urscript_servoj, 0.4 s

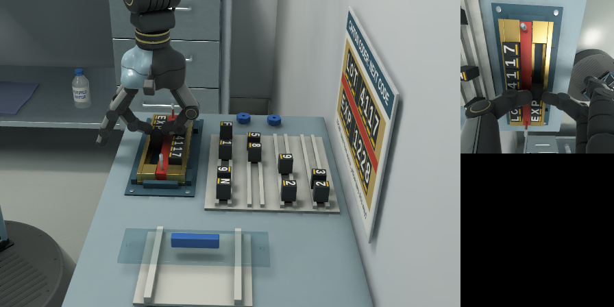R joints -42 48 -27 116 -133 -29 -58, 594 200 44, -3 1 -100, -79 -62 1, 16, tips 0 -21 158, 30 97 176, 0 18 160, -30 97 176. Torso joints 628. Base. Camera 1296 -446 572, -54 66 -52, 77 64 2
servoj([-0.7334, 0.8308, -0.4709, 2.0259, -2.3250, -0.5085, -1.0202])
rq_move(228)
set_thumb([0.000, -0.021, 0.158])
set_index([0.030, 0.097, 0.176])
set_middle([0.000, 0.018, 0.160])
set_ring([-0.030, 0.097, 0.176])
set_torso([0.628])
set_base([0.000, 0.000, 0.0000])

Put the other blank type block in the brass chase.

servoj([-0.7366, 0.8311, -0.4702, 2.0269, -2.3239, -0.5076, -1.0174])
rq_move(252)
set_thumb([0.000, -0.018, 0.156])
set_index([0.030, 0.098, 0.176])
set_middle([0.000, 0.013, 0.158])
set_ring([-0.030, 0.096, 0.176])
set_base([0.000, 0.000, 0.0002])
